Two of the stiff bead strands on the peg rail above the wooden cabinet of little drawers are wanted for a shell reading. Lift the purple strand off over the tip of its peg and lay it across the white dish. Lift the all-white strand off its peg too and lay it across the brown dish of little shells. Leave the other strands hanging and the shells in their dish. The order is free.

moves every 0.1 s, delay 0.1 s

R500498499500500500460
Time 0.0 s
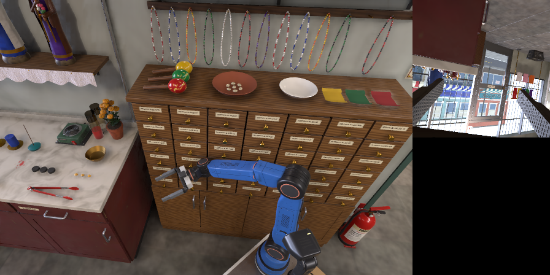C543 R439779445409523464538503407128

R501496498501500500460
R503492495503500499460
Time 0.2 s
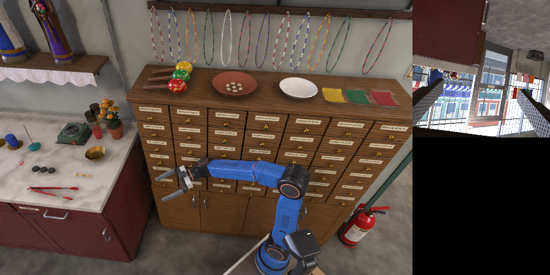C543 R439779445409523464538503407128

R506484491507500498500
R509475486510500497500
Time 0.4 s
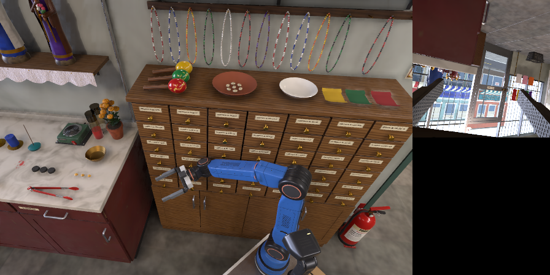C543 R440777444410525465538506408120

R514467483513500496460
R517462484517501495460
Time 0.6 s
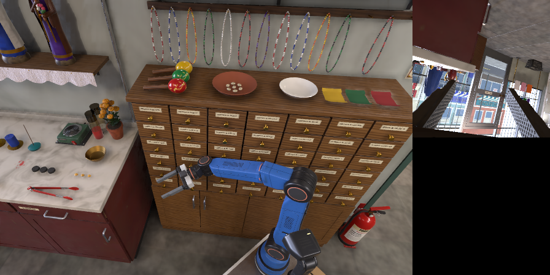C543 R442771441410529467538512408086

R518458487518500495460
R519456490518500496479
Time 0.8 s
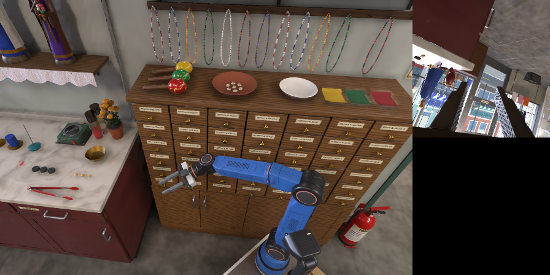C543 R446763437411537472538523410034

R520456494518499495500
R521455498519499495500
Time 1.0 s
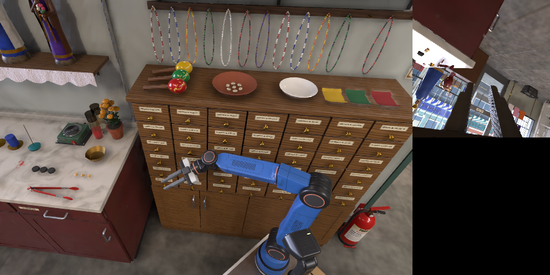C543 R450754436413543477539533414027

R520456501519499495500
R521455503518499495500
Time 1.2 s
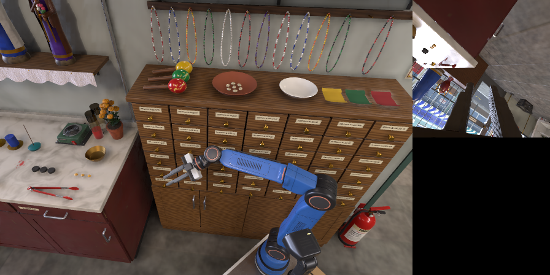C543 R455744436415549482542544420027

R521455505518499495500
R521455506518500494500
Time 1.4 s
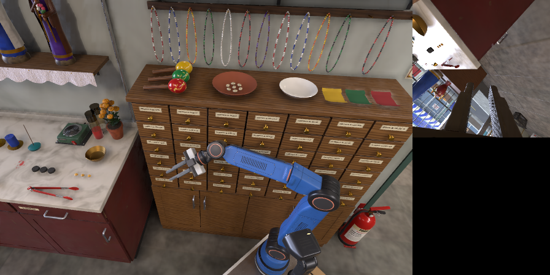C543 R459735437417554489544552427027

R521455507518500494500
R521455509518500494500
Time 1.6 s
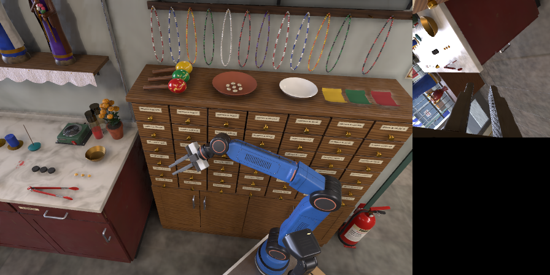C543 R464725438419559496547559435027

R521455510518500494500
R521455510518500494500
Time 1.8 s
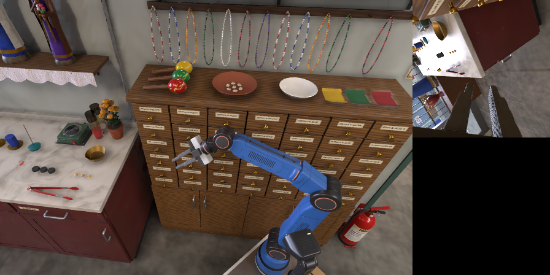C543 R468716441422563504550566443027

R521454510518501494500
R521455511518501494500
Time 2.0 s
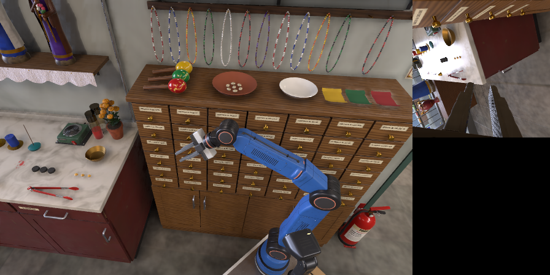C543 R473706443425565513553570452027

R520455511518501494500
R521455512517501493500
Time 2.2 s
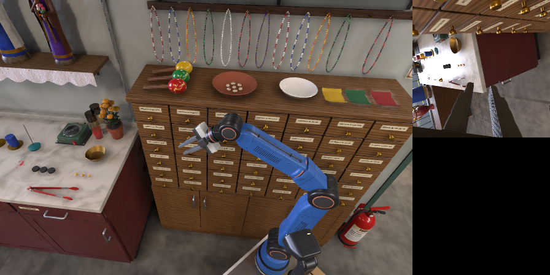C543 R478697446428566522556574462027

R521455512518501493500
R520455513518501493500
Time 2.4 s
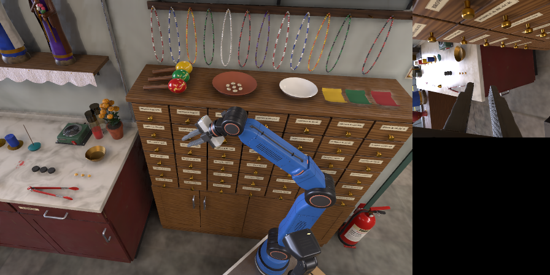C543 R482687449432566531560575470027

R521455513518501494500
R521456515518502494500
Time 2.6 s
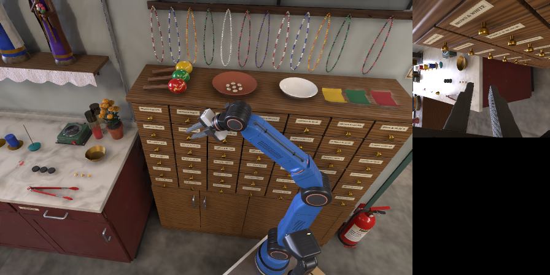C543 R487678452435565540563575480027

R522456515518502493500
R520457516518502493500
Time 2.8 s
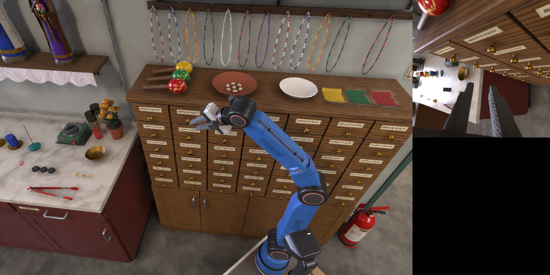C543 R492668455439562549566574489027

R520458518518502493500
R521459519518502493500
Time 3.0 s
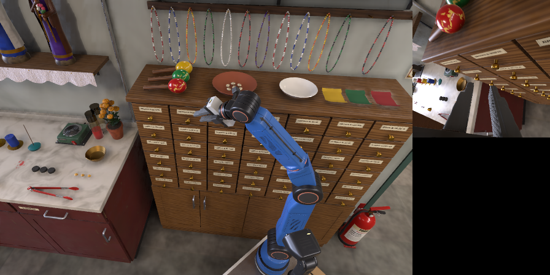C543 R496659459442558557570571498027

R521461521518502492500
R521462524518502492500
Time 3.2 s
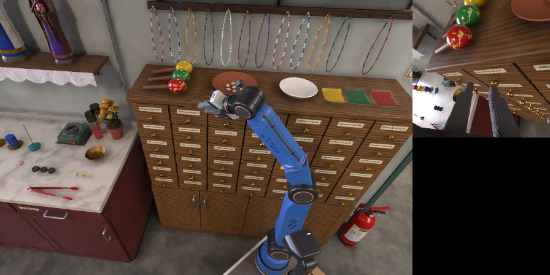C543 R501651463446554565574567506027

R521464528518503492500
R521467532518504492500
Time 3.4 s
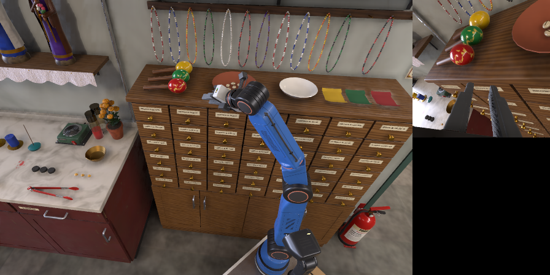C543 R506643469450548572578562513027

R521470536518504491500
R521473541517504490500
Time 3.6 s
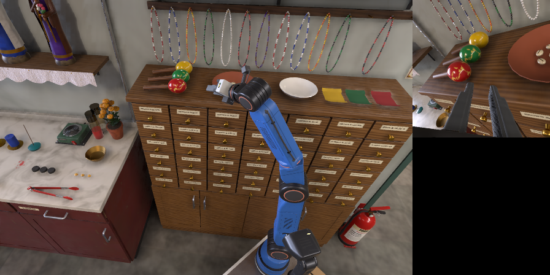C543 R511636476455542579582555518027

R521476545517504490500
R520480548517504490500
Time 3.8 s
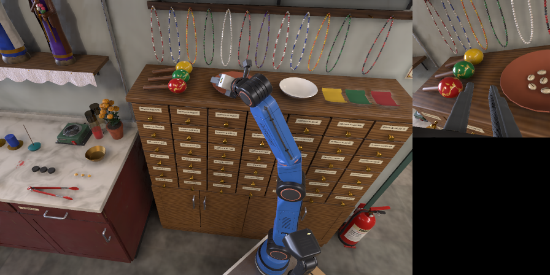C543 R515631486459535584586546522027

R521482549516504489500
R520484550515504489500
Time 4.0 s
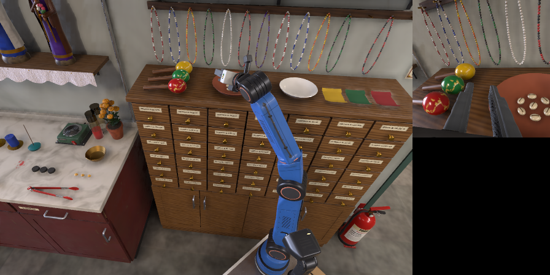C543 R520628496464528589590537524027

R518486551515505490500
R518488551514505490500
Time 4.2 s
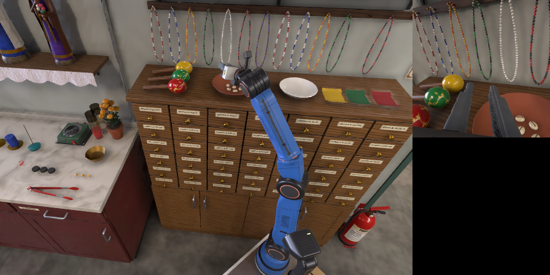C543 R525624507469521593593527525027

R518490551514504489500
R518491552514504489500
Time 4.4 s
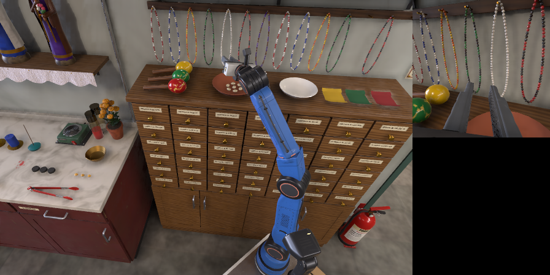C543 R529622519474514595596517524027

R517491547513504491500
R513494541511503492500
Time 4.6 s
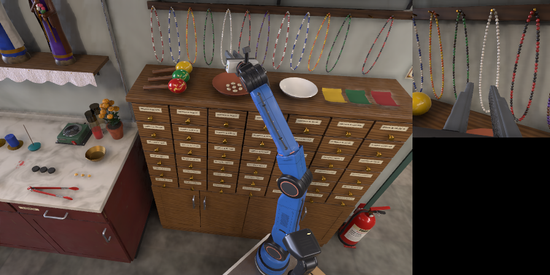C543 R533620530477507597597507522027

R510495530508502494500
R506496520506502496500
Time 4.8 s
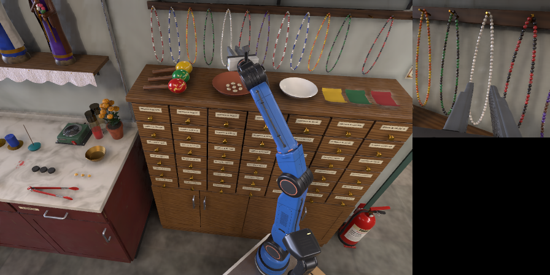C543 R536619538480501598598501520027

R503497510
R501498503502500499500
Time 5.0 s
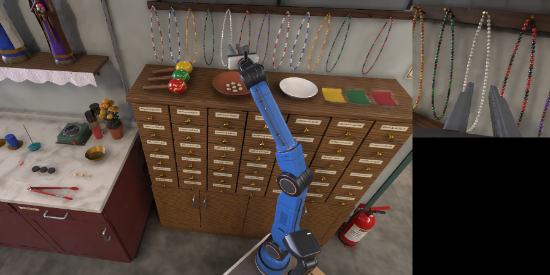C543 R537619542481498598598498519027

hold
hold
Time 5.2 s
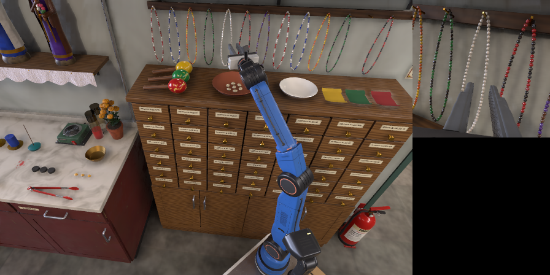C543 R537619542480497598598497519027

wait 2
R500498498
R499497497
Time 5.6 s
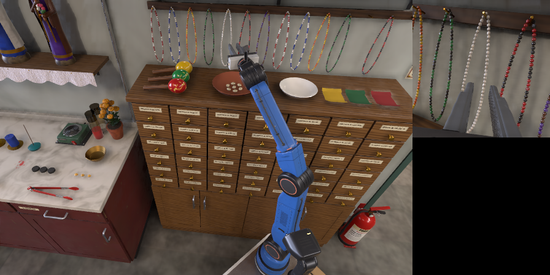C543 R537619542481497598598497519027

hold
R500497497
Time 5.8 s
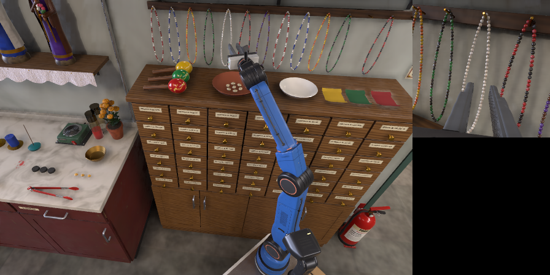C543 R537619542480497598598497519027

hold
R500498498
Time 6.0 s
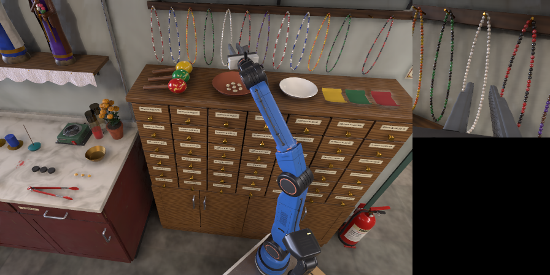C543 R537619542480497598598497519027

hold
R500499501
R500500505
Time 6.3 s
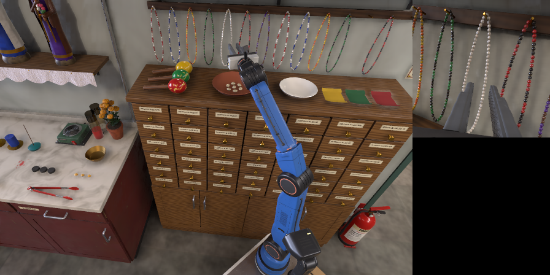C543 R537619542480497598598497519027

R498503513
R497505520500501500500
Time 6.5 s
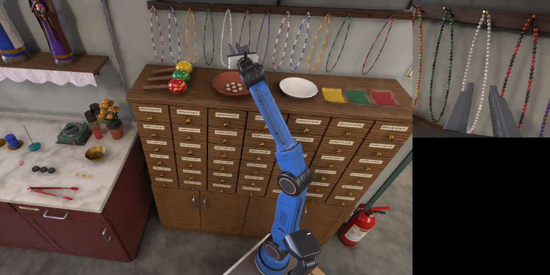C543 R537619544480497598598497520027

R496506524
R496506524
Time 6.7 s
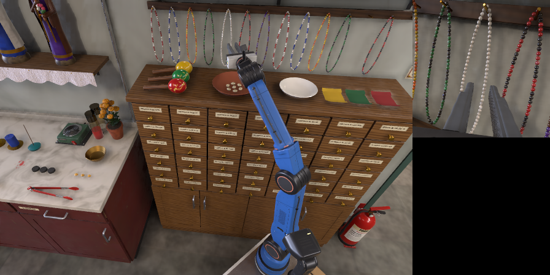C543 R536621549481498598598497519027

R497505520500500500500
R498503514
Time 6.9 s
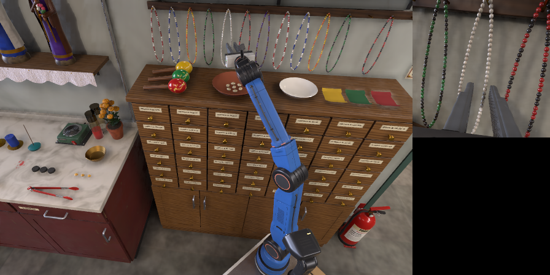C543 R535623555481498598598497519027

R498502509
R498500506
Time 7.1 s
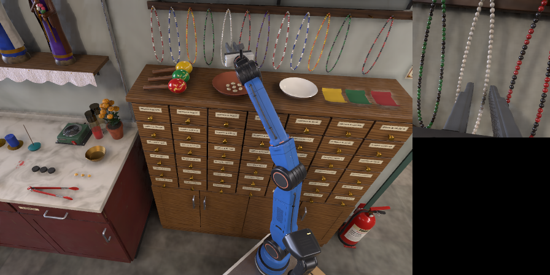C543 R535624558481498598598497519027

R499499503
hold
